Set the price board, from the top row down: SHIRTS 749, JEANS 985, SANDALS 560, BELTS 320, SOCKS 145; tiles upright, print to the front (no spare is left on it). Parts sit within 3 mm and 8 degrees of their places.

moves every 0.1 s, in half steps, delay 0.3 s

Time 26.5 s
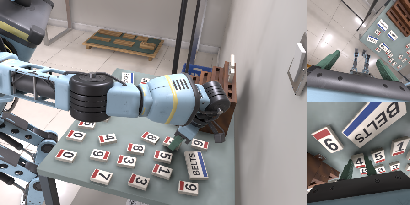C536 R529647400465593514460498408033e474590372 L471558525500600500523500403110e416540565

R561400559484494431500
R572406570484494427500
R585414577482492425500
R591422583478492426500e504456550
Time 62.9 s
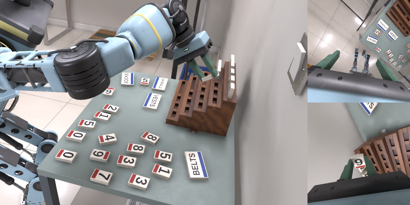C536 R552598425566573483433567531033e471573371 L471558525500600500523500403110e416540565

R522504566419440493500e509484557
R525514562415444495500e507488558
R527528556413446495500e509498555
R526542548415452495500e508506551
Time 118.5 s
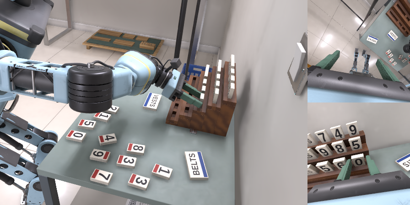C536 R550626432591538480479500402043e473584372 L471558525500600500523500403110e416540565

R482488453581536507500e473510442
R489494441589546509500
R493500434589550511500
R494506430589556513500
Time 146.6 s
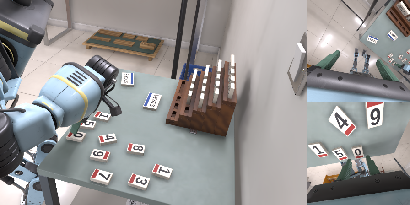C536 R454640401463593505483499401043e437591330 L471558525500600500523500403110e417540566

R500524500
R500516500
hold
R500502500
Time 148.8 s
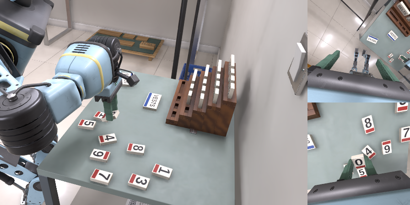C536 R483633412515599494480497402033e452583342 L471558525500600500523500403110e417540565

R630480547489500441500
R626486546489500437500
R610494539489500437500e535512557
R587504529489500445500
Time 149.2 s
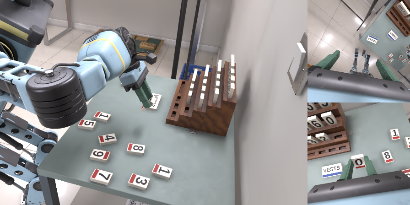C536 R512626423555582486479497402033e463579355 L471558525500600500523500403110e417540565

R562510519491498459500
R539516509494498474500
R518516503497500486500
R506512500
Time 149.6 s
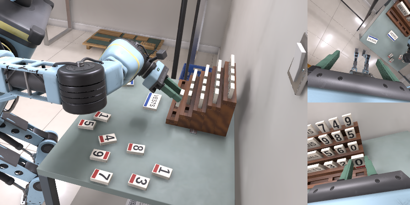C536 R537624433587546480478499402033e473583370 L471558525500600500523500403110e417540565

R502508500
hold
hold
hold
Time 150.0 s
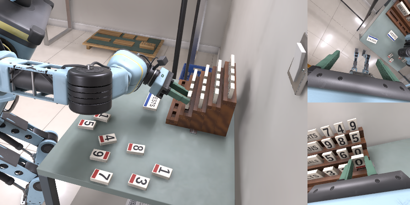C536 R541626434591537480478499402033e474585372 L471558525500600500523500403110e417540565

R498504498
R498510498
R498514498
R500516500
R500518500
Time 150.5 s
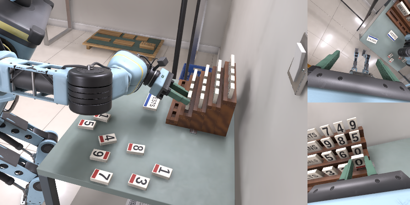C536 R541628434590537480478499402033e474586372 L471558525500600500523500403110e417540565

R500520500
R500518500
R500512500
R500506500
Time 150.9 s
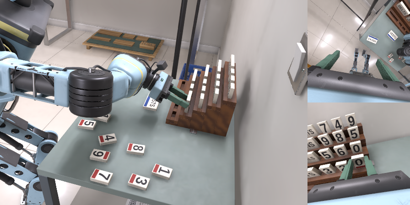C536 R541631434590537480478499402033e474587372 L471558525500600500523500403110e417540565

hold
hold
R500502500500500502510
hold
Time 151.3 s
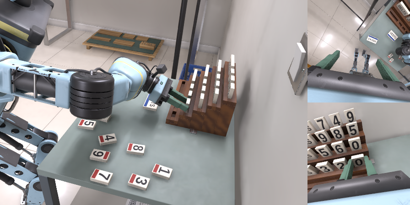C536 R541633434591537480478500402033e474589373 L471558525500600500523500403110e417540565

hold
hold
R494496500
R484490503
R469482513510504499500
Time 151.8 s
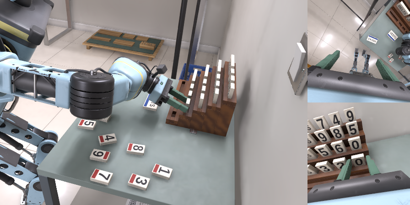C536 R541634434590538480478499402043e474589373 L471558525500600500523500403110e417540565

R452476524528510502500
R445474537548520504500e505502514
R444480547571530506500e508510521 Le498496500
R443486557581538507500
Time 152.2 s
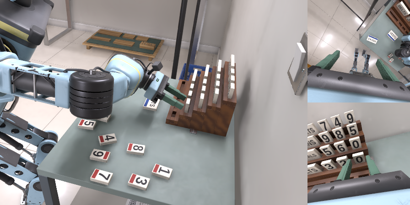C536 R534630436589540480475509404043e474588372 L471558525500600500523500403110e417540565

R439488561583546509500
R437496565581548511500
R436496572577550512500
R434498574573554512500e514520571
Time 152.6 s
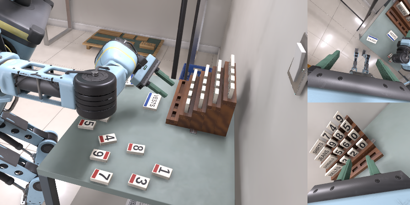C536 R521626448582556484449556434043e477593379 L471558525500600500523500403110e416540565

R434500574569556514500e510484571
R436500576567558514500e507460564
R436502578565560515500e503450564
R438506575564564517500e497440564
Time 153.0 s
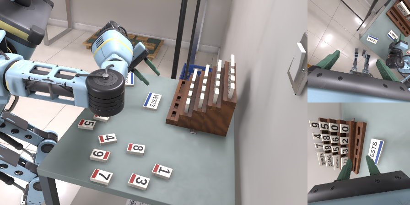C536 R507626464570570490429571497043e480596393 L471558525500600500523500403110e416539565

R440504575562570519500e493436561
R444508571560574521500e489446555 Le500498500
R451510562556576523500e494486545
R460514551550572522500e499520534
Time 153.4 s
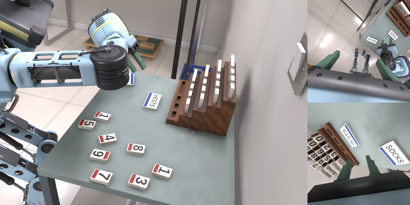C536 R495627479559580495434552554043e480587404 L471558525500600500523500403110e416540565

R471516541540564521500e500532528
R480516530529550516500e501530516
R487518517519530508500
R495514508508516505500
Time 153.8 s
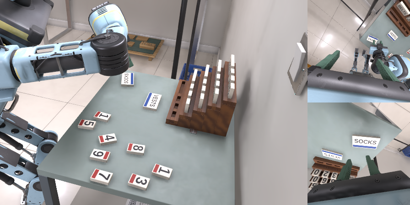C536 R484629492544590500472514595043e478583415 L471558525500600500523500403110e416540565

R498510502
R500506500
hold
hold
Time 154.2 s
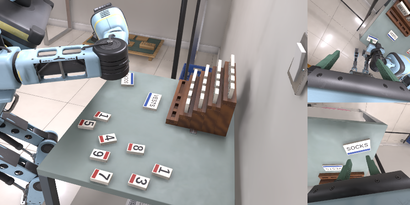C536 R482632495538592502492501600043e479588418 L471558525500600500523500403110e416540565

R500500500
hold
R500502500500500500540
R500506500500500500540
R502514498500500500540
R502520498500500498540
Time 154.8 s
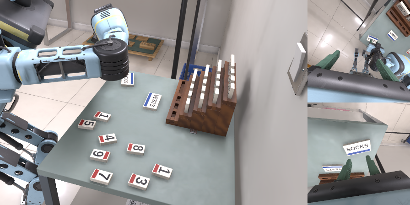C536 R482633495538592502492501600043e479589418 L471558525500600500523500403110e416540565

R500526498500500498536
R500530500
R502534500
R502538500
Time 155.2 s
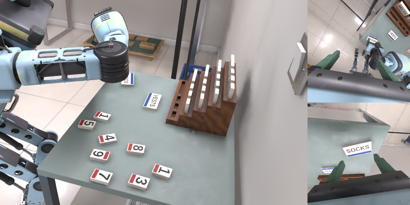C536 R482637495539592502492501600094e479590418 L471558525500600500523500403110e416540565

R500538500
R500536498e500514498
R500530498e500510498
R500520500
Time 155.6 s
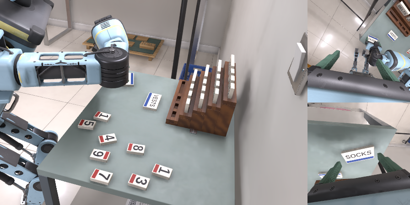C536 R482644495539592502492501600109e479595418 L471558525500600500523500403110e416540565

R498512500
R500504500
hold
hold
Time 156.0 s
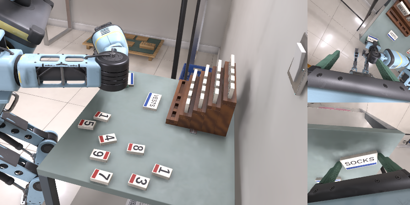C536 R482650495539592503492501600109e479597418 L471558525500600500523500403110e416540565

R500504500498498500460
R500504500498498500460
R500504500498500502460
R500504498498500502490
R500498498498500500490
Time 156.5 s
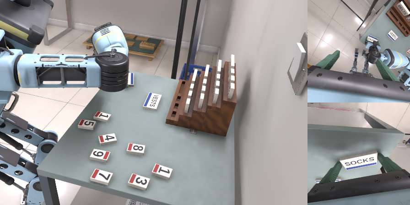C536 R482650495539592503491500600100e479598417 L471558525500600500523500403110e416540565

R500486498498500500490
R506462498496492498500
R514440495489478493500
R527436492477458486500
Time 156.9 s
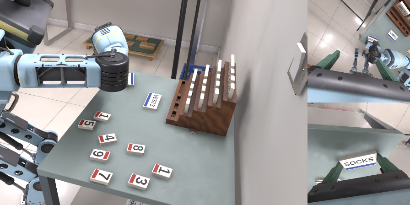C536 R482650495539592503491501600099e479597417 L471558525500600500523500403110e416540565

R539444487462438481500e496438498
R551456484452428478500e496438496
R559466481446426478500e493446493
R565472481442428479500e492452497
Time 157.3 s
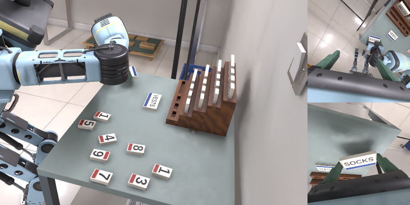C536 R486639494543590501474511596099e479590417 L471558525500600500523500403110e416540565

R569476482440428481500e492458495
R573480484436432481500e492466499
R577482484434436481500e490466503
R575488486430438484500
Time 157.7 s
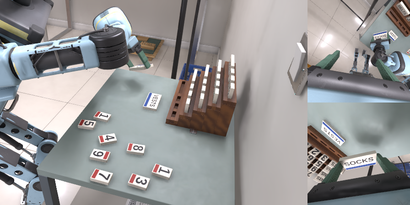C536 R498631490558581495435550557099e477578416 L471558525500600500523500403110e416539566

R573494486427442486500
R573496488423444486500
R569502490423448488500e490486525
R563508491421452490500e489488531
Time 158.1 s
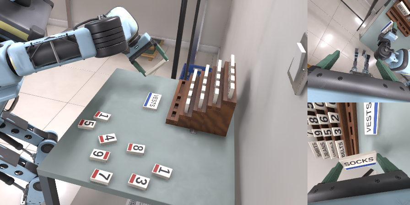C536 R515627486572568489431572490099e475571417 L471558525500600500523500403110e416540565

R558512493417456491500e489498537
R548516496421462492500e496516530
R540520497431468494500e504530522
R532522495448478496500e507534509
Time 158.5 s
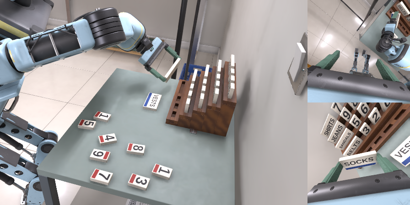C536 R530628483583553483454550427099e473568422 L471558525500600500523500403110e416540565

R520524496468488499500e508534501
R512518499486494499500
R506510500496498498500
R500506500
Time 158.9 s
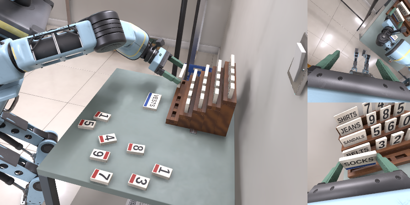C536 R540632482590539479476503403099e474575427 L471558525500600500523500403110e416540565

R498502500500500500500
hold
hold
R498506502502500504500
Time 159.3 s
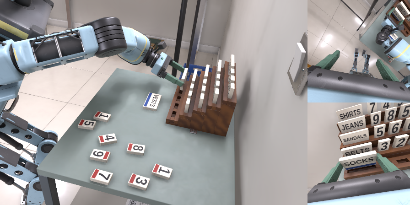C536 R541635482591537479478500402099e474577428 L471558525500600500523500403110e416539565

R498510502503500508500
R500514500
R500518498
R500522500
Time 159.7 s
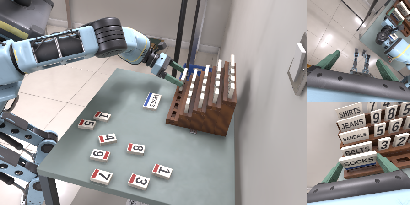C536 R541636483589540480478500402099e475577427 L471558525500600500523500403110e416540565

R500522500
R500518500
R500512500
hold
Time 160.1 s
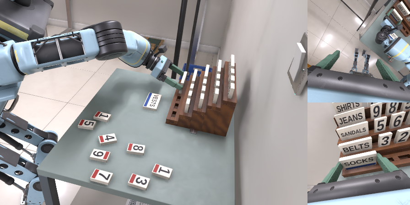C536 R541640483589540480478500402099e475579428 L471558525500600500523500403110e416539565

hold
hold
R500500500500500502510
hold
R500500500
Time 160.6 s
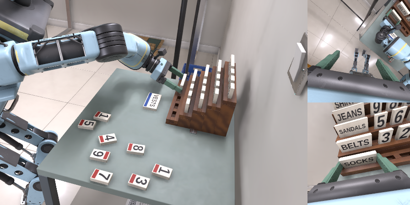C536 R541642483589540480478500402099e475581428 L471558525500600500523500403110e416539565

hold
R494498500
R484492503
R468482499500500504500
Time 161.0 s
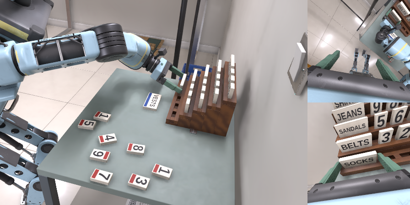C536 R541642483589541480478500402109e475581428 L471558525500600500523500403110e416539565

R447472490503500514500
R429468472509502531500
R415472447514502549500e502440407
R408474429515500559500
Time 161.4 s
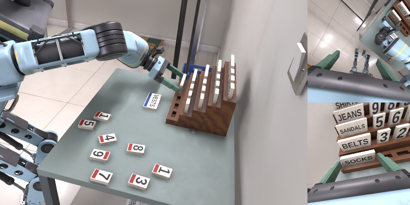C536 R537640483588542480478500402109e475579427 L471558525500600500523500403110e416540565

R403478422515500561500
R403482418515502559500
R403484416513502555500e484492381
R403488414513502555500e476498384
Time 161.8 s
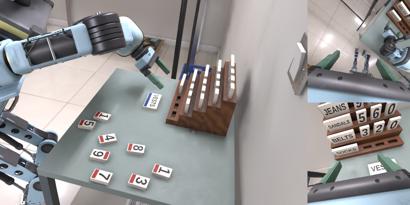C536 R517633470566574485478501403109e475566401 L471558525500600500523500403110e416540565

R403490414513502557500
R402494412513500561500
R402498412513500565500
R411502417513502565500e462544405
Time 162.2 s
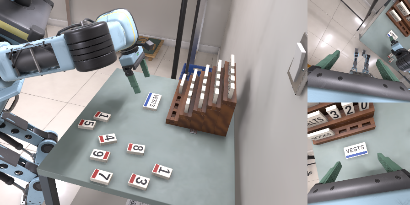C536 R496630451530595493476501403109e470566375 L471558525500600500523500403110e416540565

R426508432513502563500e466540427
R448514452512500551500
R472518472507500532500
R487516487501500516500
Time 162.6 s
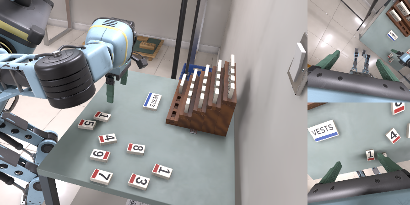C536 R478629435490599502475500403109e464573358 L471558525500600500523500403110e416540565

R496512496
hold
R500502500
hold
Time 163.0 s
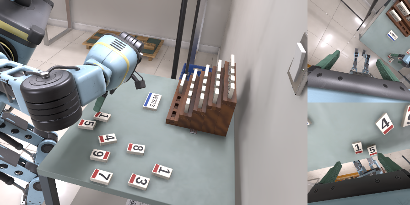C536 R470633428464593508475498403109e460579351 L471558525500600500523500403110e416540565

hold
R500504500500502500460
R500510500500502500460
R500516498500500500460
R500522498500500500460
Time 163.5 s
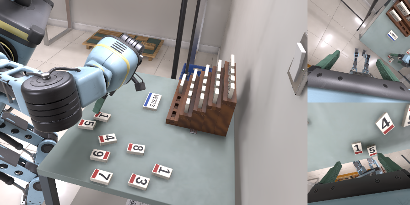C536 R470634428464593508475498403102e460580351 L471558525500600500523500403110e416539565

R500528498500500500470
R500532498
R500536500
R500538500
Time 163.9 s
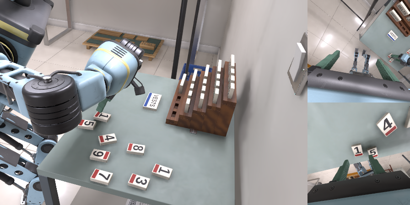C536 R470637428464593508474498403052e460581351 L471558525500600500523500403110e416539565

R500536500e502510500
R502534500e502508500
R502524500e502504502
R500516500
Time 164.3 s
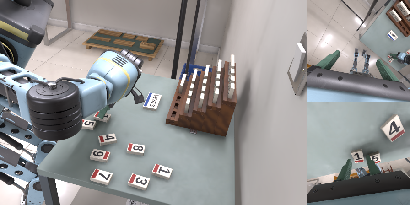C536 R469645428463593508475498403043e461585351 L471558525500600500523500403110e416539565

hold
hold
hold
R500500500500500500460
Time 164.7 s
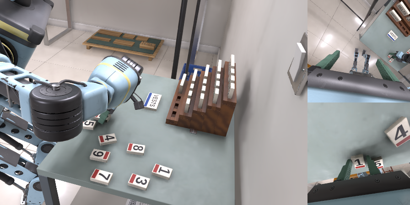C536 R470650427464593508475498403043e462586351 L471558525500600500523500403110e416540565

R500500500500500500460
R500500500500500500462
hold
R500494500
R500482500
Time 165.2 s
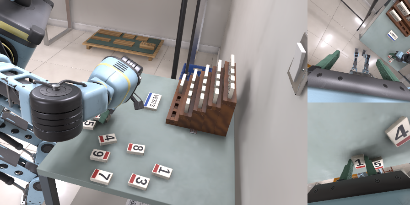C536 R470650427464593508475499403033e462586351 L471558525500600500523500403110e416540565

R513466507499500490500
R534454517494500472500
R563450533488500453500
R590454549487498435500e525444556
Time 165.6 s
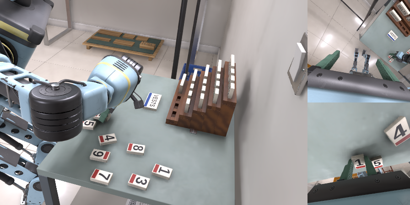C536 R470648427464593508475499403033e461585351 L471558525500600500523500403110e416540565

R609460557484498427500e528440570
R615468561484498429500e531454584
R620474562484500431500e529464588
R622478562486498431500e526472592
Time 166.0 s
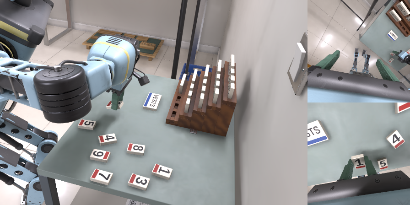C536 R486637436504600499475500403033e467573363 L471558525500600500523500403110e416539565

R619484560484498431500
R615492557482498429500
R604502550482498429500
R586510539483500435500
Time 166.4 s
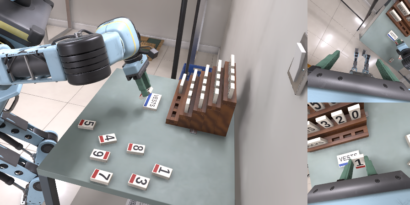C536 R509632448547587490477501403033e471568378 L471558525500600500523500403110e416540565

R560514525486500449500
R535516513491498469500
R518516504497500486500
R508514499
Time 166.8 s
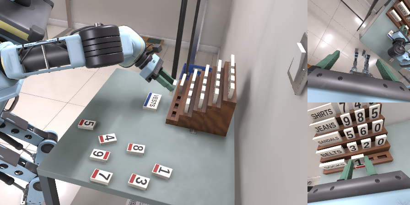C536 R532631459584551481478500402033e477571399 L471558525500600500523500403110e416540565

hold
hold
hold
hold
